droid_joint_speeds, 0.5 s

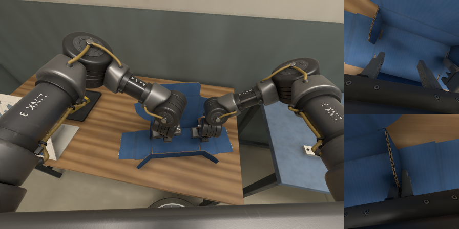R joints 81 18 -125 106 -51 -37 -11, 486 -151 18, 35 2 -94, 7 -100 0, 3. L joints 91 -6 -119 107 -72 -25 32, 448 14 103, 34 3 -94, 13 -99 2, 72. Torso joints 788. Base. Head -2 53. Camera 120 -3 696, 60 -2 -80, -3 -100 0

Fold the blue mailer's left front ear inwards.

[0.01, 0.00, 0.00, 0.01, -0.01, 0.00, 0.01, 0.96, 0.07, 0.31, 0.04, 0.35, 0.08, 0.32, 1.02, 0.35, -0.003, 0.000, 0.000, 0.000, 0.00, 0.00]
